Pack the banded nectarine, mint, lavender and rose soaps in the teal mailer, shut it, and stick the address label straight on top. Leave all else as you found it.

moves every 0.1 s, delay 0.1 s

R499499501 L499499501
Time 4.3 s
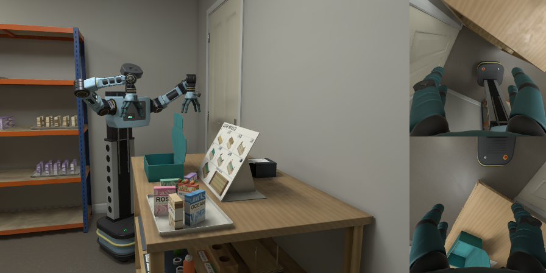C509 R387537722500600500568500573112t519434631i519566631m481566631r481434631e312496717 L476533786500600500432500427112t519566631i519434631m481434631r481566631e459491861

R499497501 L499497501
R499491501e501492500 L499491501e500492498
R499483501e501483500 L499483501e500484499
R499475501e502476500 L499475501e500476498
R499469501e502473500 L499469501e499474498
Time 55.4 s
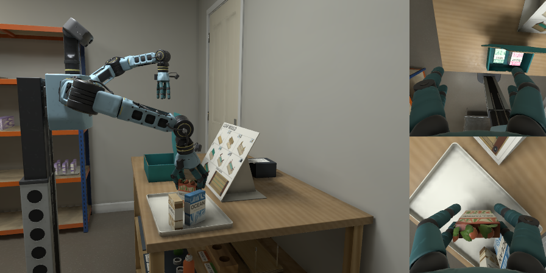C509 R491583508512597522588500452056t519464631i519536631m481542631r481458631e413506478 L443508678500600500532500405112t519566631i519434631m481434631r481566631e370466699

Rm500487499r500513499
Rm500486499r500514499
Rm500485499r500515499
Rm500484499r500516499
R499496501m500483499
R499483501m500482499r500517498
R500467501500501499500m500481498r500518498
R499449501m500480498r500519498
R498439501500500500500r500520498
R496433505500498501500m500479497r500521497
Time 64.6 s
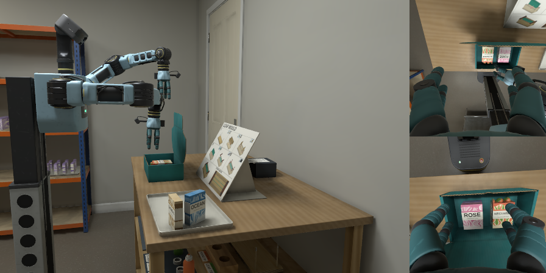C509 R438565612493600499477499597094t519445631i519555632m481555631r481445631e441504538 L447507653500600501528501404112t519566631i519434631m481434631r481566631e375466680

hold
hold
hold
hold
hold
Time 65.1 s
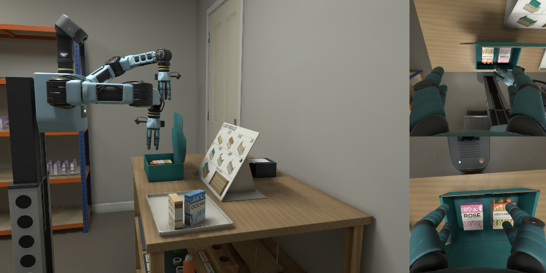C509 R438566615493600498477501597094t519445631i519555632m481555631r481445631e441504538 L447508657500600499528499404112t519566631i519434631m481434631r481566631e375466679

R499499498
hold
hold
hold
hold
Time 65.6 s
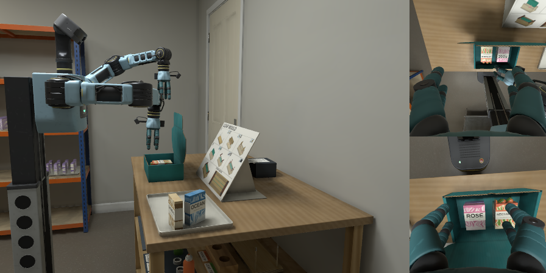C509 R438565614493600498477500597094t519445631i519555632m481555631r481445631e441504538 L447508655500600500528500404112t519566631i519434631m481434631r481566631e375466679

hold
B500505500
B499515500
B499527501
B498538501
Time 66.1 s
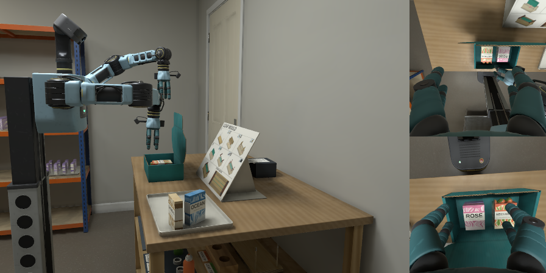C509 R437565614493600499477500597094t519445631i519555632m481555631r481445631e440504540 L447507656500600500527501404112t519566631i519434631m481434631r481566631e374466681

B498547502
B498553502
B498555502
B497554501
B497550501
